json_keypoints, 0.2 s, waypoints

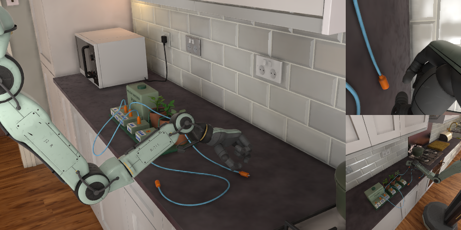R 708 -262 49, 9 -73 -68, 100 7 6, 9, tips 22 36 129, 24 76 131, 8 53 89, -13 49 80. Base. Camera -237 -924 711, 64 67 -38, 71 -70 -6
{"arm": {"points": [697.4, -174.9, 130.8, 693.7, -263.1, 48.2, 722.5, -261.1, 49.8], "thumb": [22.4, 36.4, 129.0], "index": [23.6, 76.3, 131.1], "middle": [7.7, 52.6, 89.3], "ring": [-13.5, 48.5, 79.8]}, "base": [0.0, 0.0, 0.000]}

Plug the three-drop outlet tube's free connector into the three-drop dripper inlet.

{"arm": {"points": [704.2, -175.0, 126.0, 699.8, -263.2, 43.5, 728.5, -261.2, 44.8], "thumb": [22.3, 36.0, 129.0], "index": [23.6, 76.0, 131.0], "middle": [7.4, 52.4, 90.1], "ring": [-13.5, 48.7, 79.4]}, "base": [0.2, 0.0, 0.000]}
